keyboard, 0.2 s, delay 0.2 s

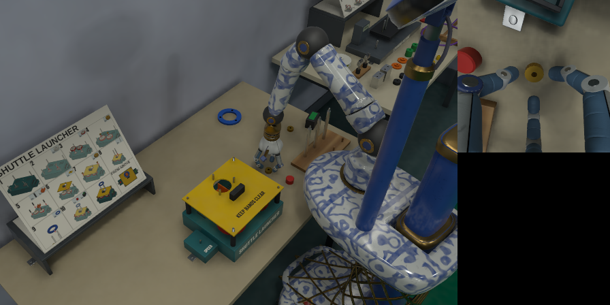R 159 1245 1202, 1 100 -1, -62 1 79, 45, tips 0 -30 147, 26 15 147, -27 16 146. Base. Camera 2022, 0 70 71, 100 0 0

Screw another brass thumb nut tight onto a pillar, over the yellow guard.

> f5 x14 thumb 0 3 0 index -3 -2 0 middle 2 -1 0
